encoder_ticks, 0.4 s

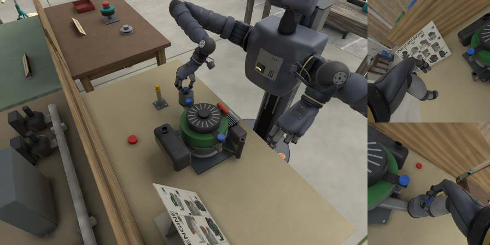R joints 120 50 -108 133 71 -90 104, 451 -193 941, 0 0 -100, 92 -38 0, 9, tips 26 38 122, 23 59 124, 6 65 126, -10 43 55, -22 42 51. L joints 110 71 -73 119 86 -93 47, 461 300 1072, -1 0 -100, -100 1 1, 63, tips 15 -8 124, 24 -85 125, 6 -85 125, -10 -40 66, -21 -39 60. Torso joints 570. Base. Camera 932 450 1639, -37 -53 -76, -78 62 -4
3411,2617,818,3565,2857,1027,3235,9,26,38,122,23,59,124,6,65,126,-10,43,55,-22,42,51,3303,2852,1213,3401,3028,988,2581,63,15,-8,124,24,-85,125,6,-85,125,-10,-40,66,-21,-39,60,570,0,0,2048

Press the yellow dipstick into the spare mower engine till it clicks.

3412,2620,818,3568,2860,1025,3234,21,23,29,123,24,67,124,6,71,125,-10,42,57,-22,41,53,3303,2852,1213,3401,3028,988,2581,63,15,-8,124,24,-86,125,6,-86,125,-10,-40,66,-21,-39,59,570,0,0,2048
